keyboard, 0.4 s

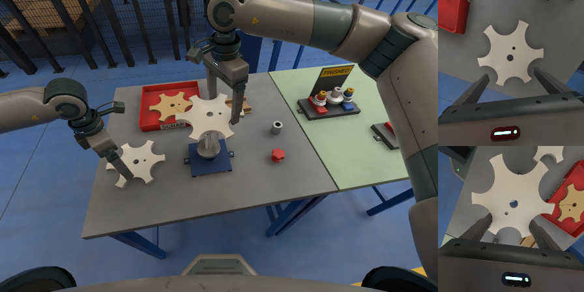R 14 386 430, 1 100 1, -57 0 82, 104. L -326 524 329, 1 100 1, 66 1 -75, 128. Base. Head 0 53. Camera 1437, 0 80 60, 100 0 0

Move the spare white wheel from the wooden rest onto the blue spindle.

R> a4 f10 s8 q2 x10 L> f1 s1
